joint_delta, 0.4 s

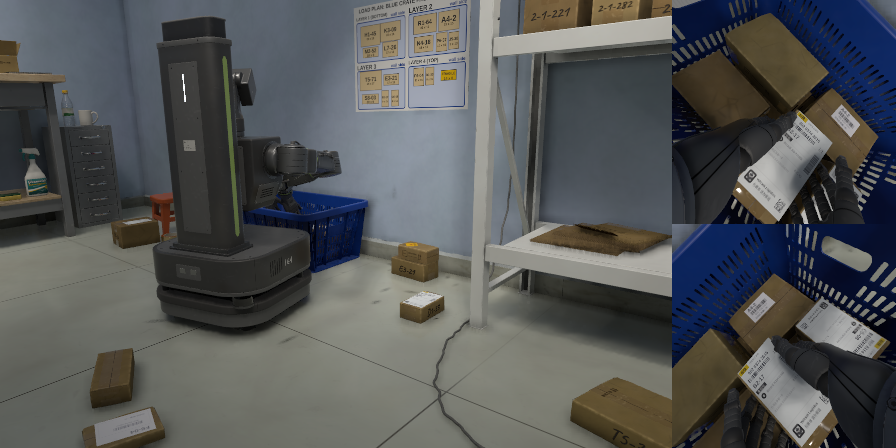R joints 83 -1 -104 76 -122 62 11, 562 152 229, 45 71 -54, 16 -66 -73, 23, tips 58 74 72, 27 105 94, 5 112 100, -17 106 95, -38 90 82. L joints 98 48 -125 97 -84 31 -65, 556 158 229, 4 -84 -54, -48 -49 73, 23, tips 58 -74 73, 26 -106 94, 5 -113 100, -17 -105 96, -38 -89 83. Torso joints 57. Base. Camera -1296 -1098 673, 86 46 -22, 47 -88 -3

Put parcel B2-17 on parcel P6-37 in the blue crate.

R417495537459419495478499t500500500i500499500m501498501r502494503l501495503 L450478493467493456494484t500500500i499508505m498507504r499503502l500501500 B500500500
